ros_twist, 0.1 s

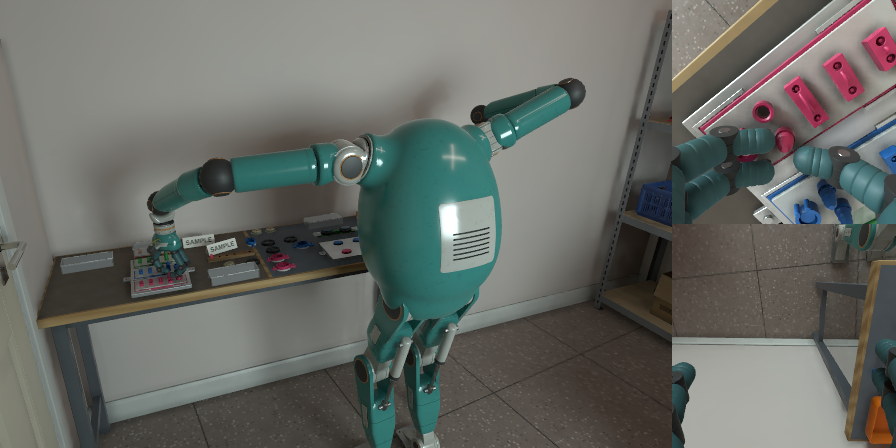R 251 -422 221, 0 -1 -100, 0 100 -1, 126, tips 0 -75 146, 12 74 147, -12 74 147. L 312 682 27, 1 -1 -100, 69 73 0, 11, tips 0 15 130, 12 -14 131, -12 -13 130. Base. Camera -1058 795 722, 83 -41 -38, -44 -90 1

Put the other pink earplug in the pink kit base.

right_twist: {linear: {x: 0.000, y: 0.000, z: 0.000}, angular: {x: 0.00, y: 0.00, z: 0.00}}
right_gripper: {position: 0.126}
right_thumb: {thumb_x: 0.000, thumb_y: 0.000, thumb_z: 0.000}
right_index: {index_x: 0.000, index_y: 0.000, index_z: 0.000}
right_middle: {middle_x: 0.000, middle_y: 0.000, middle_z: 0.000}
left_twist: {linear: {x: 0.058, y: -0.086, z: 0.058}, angular: {x: -0.01, y: 0.00, z: -0.70}}
left_gripper: {position: 0.015}
left_thumb: {thumb_x: 0.000, thumb_y: 0.036, thumb_z: 0.000}
left_index: {index_x: 0.000, index_y: -0.026, index_z: -0.001}
left_middle: {middle_x: 0.000, middle_y: -0.027, middle_z: -0.002}
cmd_vel: {linear: {x: 0.000, y: 0.000}, angular: {z: 0.00}}
